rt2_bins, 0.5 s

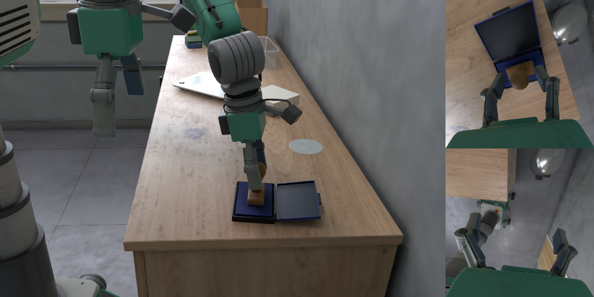R 401 -254 256, 0 0 -100, 0 -100 0, 116. L 580 -75 68, 21 -3 -98, -13 -99 0, 55. Base. Camera 563 -735 468, -6 88 -47, 100 8 1

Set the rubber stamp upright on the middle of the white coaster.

0 130 129 127 130 128 128 88 128 129 132 128 129 128 255 128 128 128
